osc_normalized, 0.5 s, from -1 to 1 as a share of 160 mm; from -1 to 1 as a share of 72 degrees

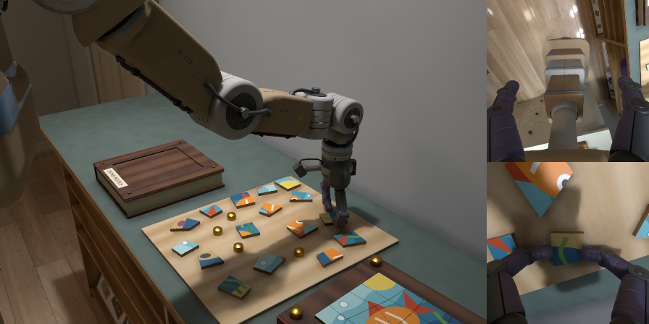R 195 -712 12, 0 0 -100, 99 -14 0, 31, tips 0 -26 130, 0 22 130. L 282 -31 330, 0 0 -100, 0 -100 0, 126, tips 0 75 146, 0 -74 147. Base. Camera -551 -323 551, 87 -23 -44, -27 -96 -3

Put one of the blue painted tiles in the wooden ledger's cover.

[-0.001, -0.001, 0.018, 0.000, 0.000, 0.000, 0.74, 0.000, 0.036, -0.013, 0.000, -0.050, -0.016, 0.000, 0.000, 0.000, 0.000, 0.000, 0.000, -1.00, 0.000, 0.000, 0.000, 0.000, 0.000, 0.000, 0.000, 0.000, 0.000]
